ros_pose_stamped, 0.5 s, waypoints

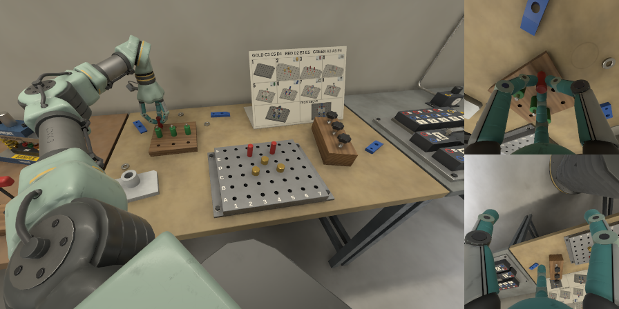R 417 -173 284, 0 0 -100, 0 100 0, 142, tips 0 -82 147, 71 41 147, -71 41 147. L 371 685 68, 0 0 -100, 67 74 0, 13, tips 0 15 146, 13 -8 146, -12 -7 145. Base. Head 41 43. Camera 87 57 469, 55 48 -68, 66 -75 0
right_pose: {position: {x: 0.4175, y: -0.1731, z: 0.2841}, orientation: {x: 0.000, y: -1.000, z: 0.001, w: 0.001}}
right_gripper: {position: 0.1421}
right_thumb: {thumb_x: 0.0000, thumb_y: -0.0818, thumb_z: 0.1467}
right_index: {index_x: 0.0707, index_y: 0.0408, index_z: 0.1467}
right_middle: {middle_x: -0.0707, middle_y: 0.0408, middle_z: 0.1467}
left_pose: {position: {x: 0.3714, y: 0.6850, z: 0.0679}, orientation: {x: 0.358, y: 0.934, z: -0.001, w: 0.001}}
left_gripper: {position: 0.0133}
left_thumb: {thumb_x: 0.0000, thumb_y: 0.0150, thumb_z: 0.1458}
left_index: {index_x: 0.0130, index_y: -0.0077, index_z: 0.1456}
left_middle: {middle_x: -0.0121, middle_y: -0.0066, middle_z: 0.1454}
base: {forward: 0.0000, left: 0.0000, turn_left: 0.000}
head: {pan: 0.717, tilt: 0.750}

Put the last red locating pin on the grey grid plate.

right_pose: {position: {x: 0.4173, y: -0.1732, z: 0.2842}, orientation: {x: 0.000, y: -1.000, z: 0.000, w: 0.001}}
left_pose: {position: {x: 0.3776, y: 0.6408, z: 0.1466}, orientation: {x: 0.358, y: 0.934, z: -0.001, w: 0.001}}
left_gripper: {position: 0.0004}
left_thumb: {thumb_x: 0.0000, thumb_y: 0.0060, thumb_z: 0.1417}
left_index: {index_x: 0.0021, index_y: 0.0004, index_z: 0.1396}
left_middle: {middle_x: -0.0009, middle_y: -0.0006, middle_z: 0.1394}
